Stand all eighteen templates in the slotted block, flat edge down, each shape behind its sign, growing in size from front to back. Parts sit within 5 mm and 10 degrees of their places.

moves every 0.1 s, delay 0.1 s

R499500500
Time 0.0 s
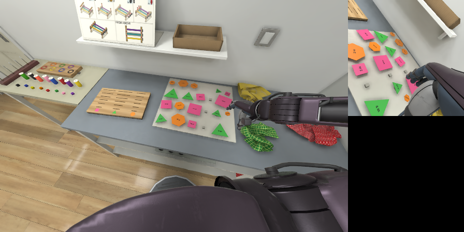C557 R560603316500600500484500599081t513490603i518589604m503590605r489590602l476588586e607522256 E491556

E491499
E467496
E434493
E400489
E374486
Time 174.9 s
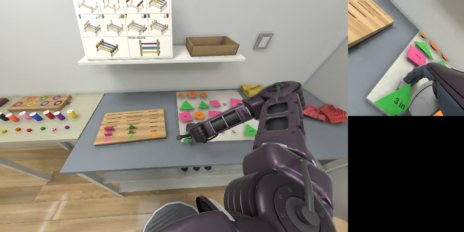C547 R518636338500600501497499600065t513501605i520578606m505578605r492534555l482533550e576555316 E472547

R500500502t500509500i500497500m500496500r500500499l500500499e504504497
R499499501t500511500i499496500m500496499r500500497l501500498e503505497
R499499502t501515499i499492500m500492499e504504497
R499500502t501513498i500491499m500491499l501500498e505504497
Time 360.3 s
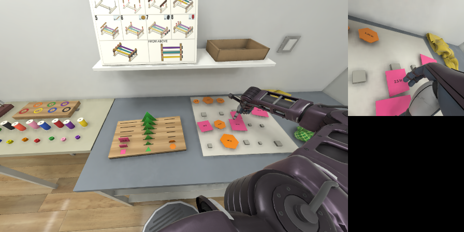C547 R590623366489599497573510567066t512500604i520579606m505578605r491534555l482534549e599557289 E472547

R506504509504521497500
R506504510504521497500
R506504510504520497500
R506504510503520497500
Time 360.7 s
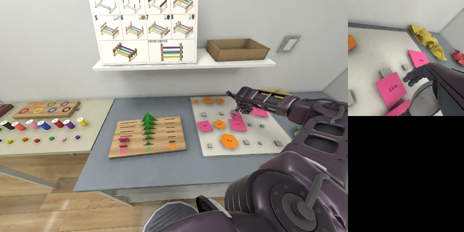C547 R593625371493600505589504545066t512500604i520579606m505579605r491534555l482534549e595557295 E472547

R505504510503520496500
R505505509503518496500
R504505508503516496500e483499521
R503505505502512498500
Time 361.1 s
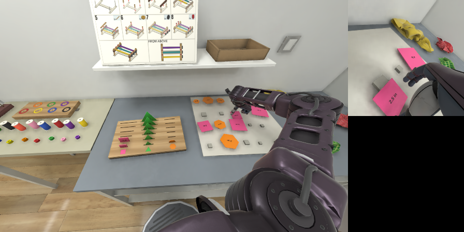C547 R595627375499599510598498520066t512500604i520579606m505579605r491534555l482534549e589557303 E472547

R501502504501508498500
R500502501500504499500
hold
hold
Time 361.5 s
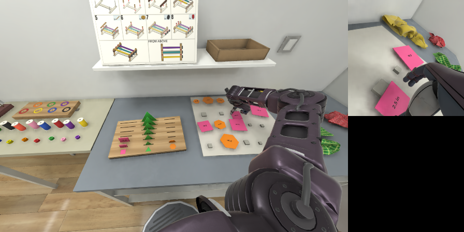C547 R596629376503599511599496510066t512500604i520579606m505579605r491534555l482534549e584557308 E472547

hold
R500499499
R500500499
R500504499
R499509499
R499512499
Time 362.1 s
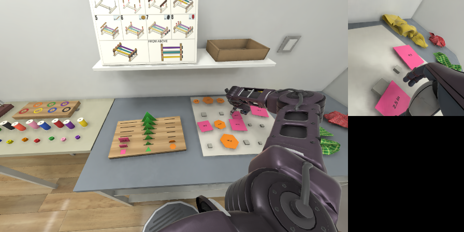C547 R596630376503599511599496510066t512500604i520579606m505579605r491534555l482534549e584557308 E472547

R499512499
R499510499
R499506499
hold
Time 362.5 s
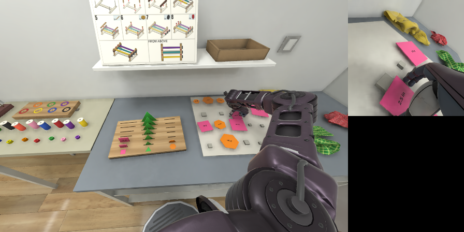C547 R596635376503599511599496510066t512500604i520579606m505579605r491534555l482534549e582559310 E472547

hold
hold
hold
R500500500500499500500t500506500i499497500m500495500l501499501
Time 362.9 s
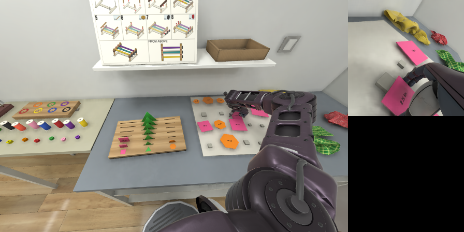C547 R596635376502599511599496510066t512500604i520579606m505579605r491534555l482534549e582559310 E472547

R499501500
Rm500495500
Rt500506500i500497500m500495500
Rt500506500m500495500
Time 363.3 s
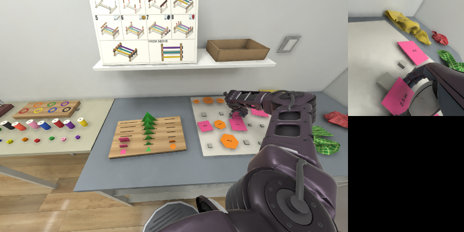C547 R596635377502599511599497511060t512502604i520576606m505574605r491533556l482533550e582559310 E472547

Rt500501501i500497500m500499500
Ri500497500
R500500499m500501500
R500498499500501499500t500505500i500501500m500498500
R500494500t500510500i500499500m500496500r500500498l500500498
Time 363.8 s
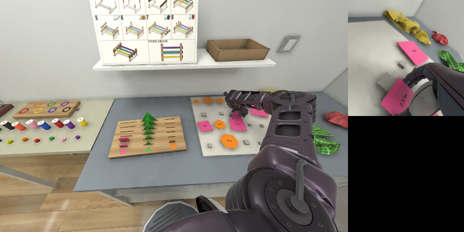C547 R596635377502599511599497511058t512502605i520573606m505573605r491533556l482533550e582559310 E472547

R499488500
R499483499t500507500i500497500m500495499r500500497
R499480499l501500498
R499483499r500500498
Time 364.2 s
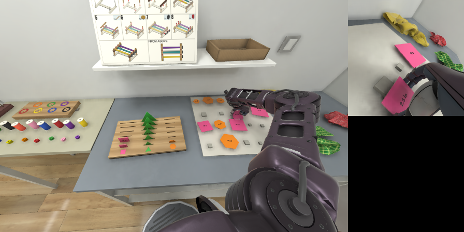C547 R596631376503599511599496510057t512505605i520574606m505573606r491533554l482533548e584558309 E472547

R499490499r500500498l501500498
hold
Rr500500498l500500498
hold
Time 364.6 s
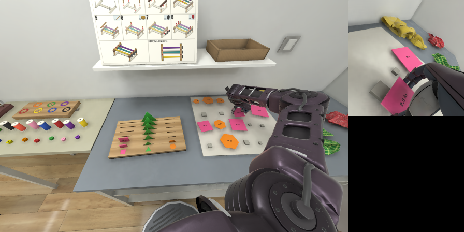C547 R596627376503599511599496510056t512504605i520574606m505573605r492533551l483533546e585557307 E472547

R498499500
R492500501
R482500502499499501500
R468500503498499501500r500501499l500501499
R457500504497499502500
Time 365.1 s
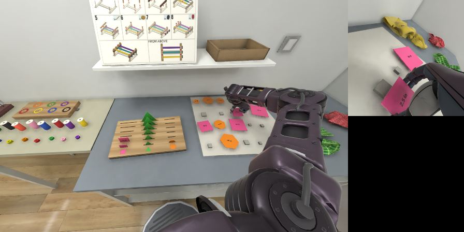C547 R593627377502599511599497510056t512504605i520574606m505573605r492533550l482533545e584557309 E472547

R447500503496499502500
R442501501495498502500e474492521
R440501497496498503500r500501499l500501500
R441499494496498503500
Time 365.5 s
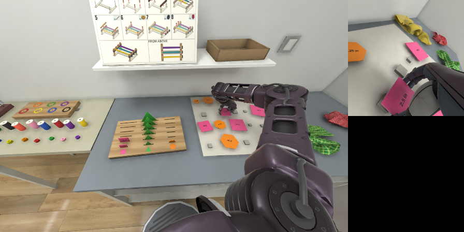C547 R574627378500600506599500512056t512504605i520574606m505573605r492534549l482534544e576556315 E472547

R442500487496498503500e468481518
R443499482496498502500e467480517
R445500477496499502500e471482512
R446500472495499502500e472486510
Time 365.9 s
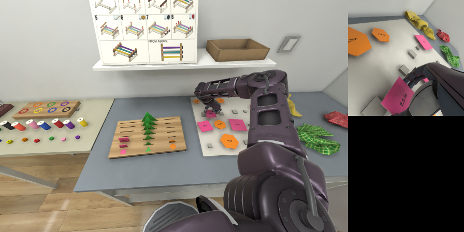C547 R551628374496600501599504515056t512504605i520574606m505573605r492535548l482535544e564549322 E472547

R448500468496499503500e473488509
R450500465496499502500e474488507
R452500463496499502500e474490506
R454501462496498502500e475492505
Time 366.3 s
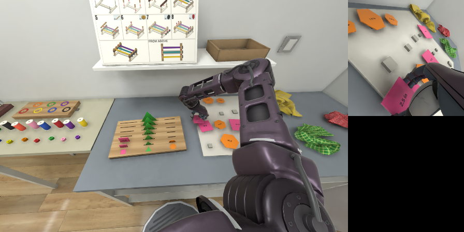C547 R530628362494600495598507516056t512504605i520574606m505573605r492535548l482535544e553544326 E472547

R459502464496499502500e474492504
R464503468497499502500e473490503
R473503475e477493502
R482503483498499501500
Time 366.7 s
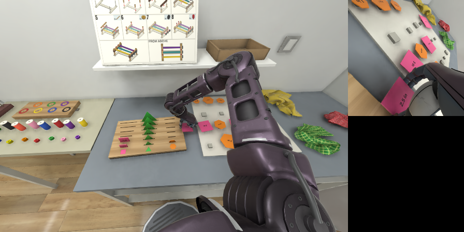C547 R514629348492599491598510517056t512504605i520574606m505573605r492535548l482535544e541540328 E472547

R491502491
R496501496499500501500
R499500499
hold
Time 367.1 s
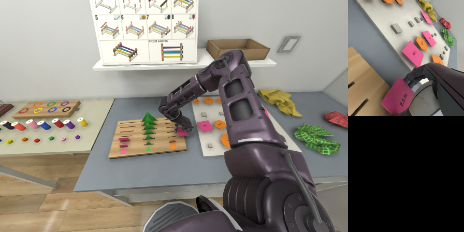C547 R509630343491599489598511518056t512504605i520574606m505573605r492535548l482535544e537540328 E472547

hold
R499502499
R499505499
R499505499
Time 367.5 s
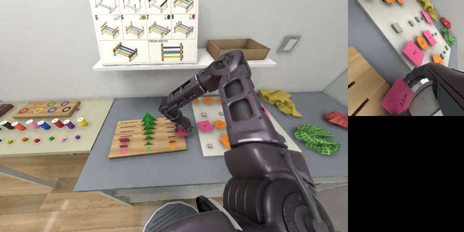C547 R509631343491599489598511518056t512504605i520574606m505573605r492535548l482535544e537540328 E472547

R499504499
R499503499
hold
hold
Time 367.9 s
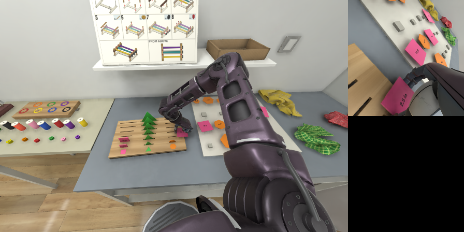C547 R508633343491599489598511518056t512504605i520574606m505573605r492535548l482535544e536542328 E472547

R500500499
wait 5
R500498498
hold
hold
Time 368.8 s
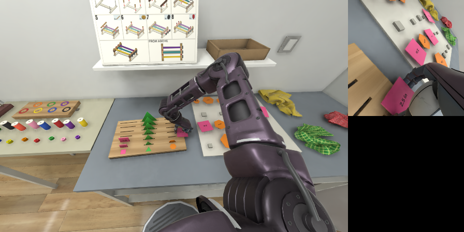C547 R509632343490599489598511518056t512504605i520574606m505573605r492535548l482535544e536542328 E472547

hold
R499500499t500505500m500497500r500501500
R499501499501500499500t500502500i500499500m500499500r500501500
Rt500499500i500501500m500501500r500499500
R500499499500501501500t500497500i500504500m500503500r500499500
R502496499499501507500t500497500m500503500
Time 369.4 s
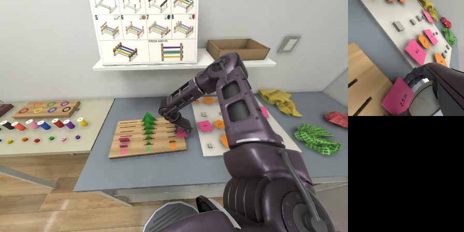C547 R509633343491599490598510518058t512503605i520574606m505573605r492535548l482535544e536542329 E472547

R504494499499502513500t500499500i500495500m500494500r500499507l501498506
R506493499499502517500t500499500i500489500m500488500
R507493499499503518500m500488500
R508495499499502518500i500489500m500495500e547510488
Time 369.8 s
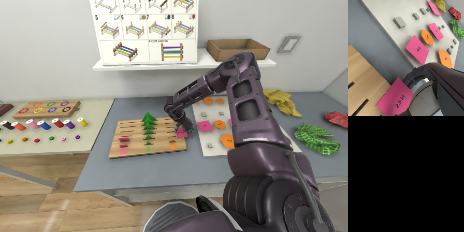C547 R510631343476597488596525515057t512501605i520571606m505570605r492533553l482533548e546541327 E472547

R508497499499502518500i500495500m500495500l500500501e549516485
R508499499499502518500m500499500e547520483
R508499499499502518500t501507500i500498499m500496499l500500499e542519481
R508499499499502517500t500504500i500498500m500499500l499500500e540520479
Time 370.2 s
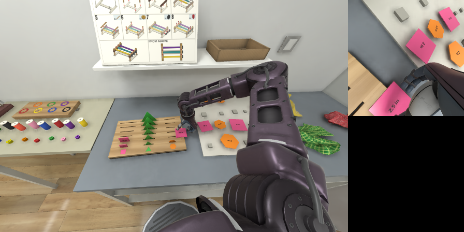C547 R512630343453588488587548512049t512500605i520563606m505562605r492533555l482533550e564546322 E472547

R507500499499502516500t500511500l500500501e535518479
R506502499500502511500t500512500l500500501e523513485
R504503498501502506500t500512500e513508491
R502503498t500502499i500498499m500498499l500500499e507505495
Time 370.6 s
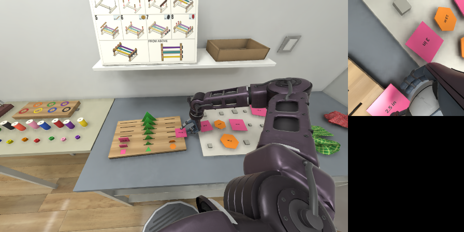C547 R514629343436576489575565509038t512510605i520561606m505561605r492533555l482533550e577552315 E472547

R502503499502501501500t501507499i500495499m500495499r500501498l500500498
R502503499502501500500t500502500i500501500m499500500r499500500l501500500
R502502499i500502500m500502500
R501501499501501500500r500500501l500500501
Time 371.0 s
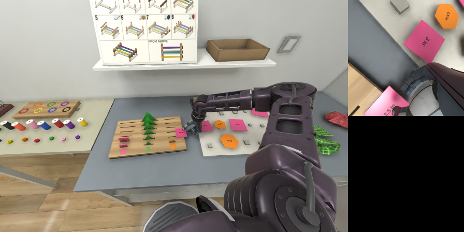C547 R515631343434574491574567509027t513518604i520558605m505558605r492534554l482533549e579554313 E472547

Ri500501500m500501500
hold
hold
R496503498500501499500t500506500i500496500m500496500
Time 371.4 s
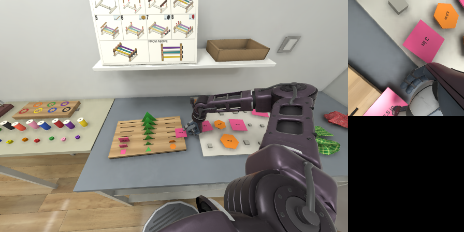C547 R516631343433574493574567509031t513517605i520561605m505561605r492534555l482533550e579554313 E472547

R492507497499502499500
R489507497t500506500i500495500m500496500
R489505498t500502499i500499500m500499500
R490503499t500507498i500497499m500497499r500500499l500500499
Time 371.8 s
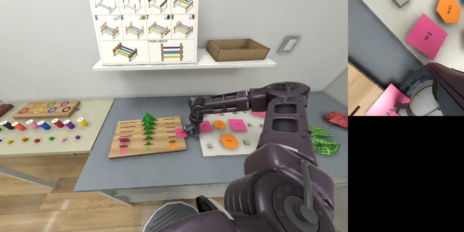C547 R513633342434575493574566507020t513523605i520556605m505557605r492534555l482533550e577555314 E472547

R493502499t500502500i500499500m500499500r499500500l501500500
R496500499t500506498i500497499m500497499r500500499l500500499
Rt500504499r500500497l501500498
R499500499
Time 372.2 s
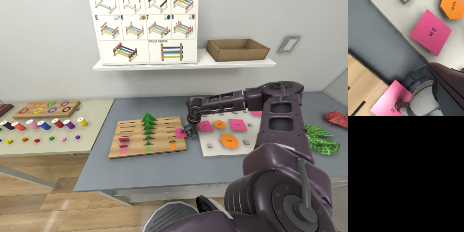C547 R511634342434575493574566507014t513528603i520554604m505554604r491534555l482533550e575555316 E472547

Ri500499500m500499500l501500498
Rr500501498l500500498
hold
Rt500503500i500499500l500501499
Rm500499500
hold
Ri500499500m500499500
Rt500504499i500498500m500499500
Rm500499500
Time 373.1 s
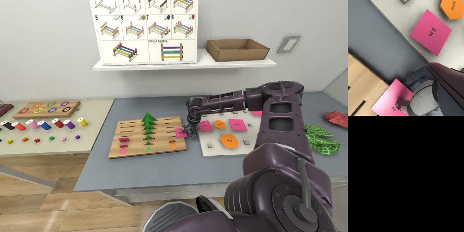C547 R511634342434575493574567507009t513530603i520551604m505552604r492535551l482534546e575555316 E472547

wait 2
R500500499
R500499499
R500498499m500499500
R500496499i499498500
R500494499t501504499m500498500
R499493500t501505498i499496499r500500499l500500499
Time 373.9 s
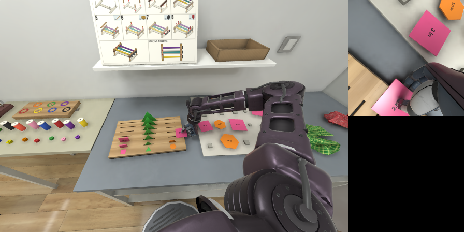C547 R511633342434575493574566507007t513531603i520551605m505551604r492535551l482534546e575555316 E472547

R498493500t501506498i500496499m500497499
R498494499t501506498i500496499m500497499r500501498l500501498
Rt500506499i500496499m500497499
Rt500507498i499496499m500497499r500501498
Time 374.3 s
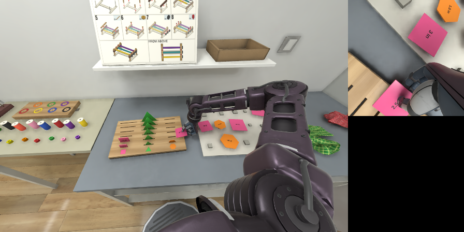C547 R511631342434575493574566507002t513534602i520548604m505549604r492535550l482534545e576554315 E472547

Rt500507498i499495499m500496499l500500499
Rt500508497i499495498r500500498
Ri499494498m500495498l500500499
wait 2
R499500500t501509497
